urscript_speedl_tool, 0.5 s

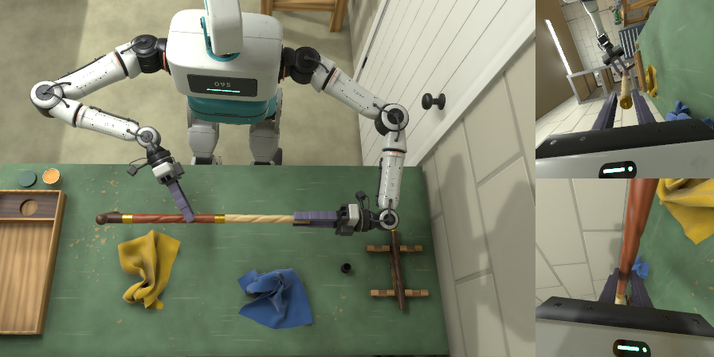R -182 1222 364, 47 30 -83, 0 94 34, 26. L 127 1221 361, -100 1 0, 1 100 -9, 36. Base. Camera 1413, 3 93 37, 100 -3 0

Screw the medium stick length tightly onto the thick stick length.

speedl(in_tool([0.000, 0.000, 0.000, 0.00, 0.00, 0.00]), a=5) # right
rq_move(255) # right
speedl(in_tool([0.000, 0.001, 0.001, 0.01, -0.01, 1.06]), a=5) # left
rq_move(222) # left
set_base([0.000, 0.000, 0.000])
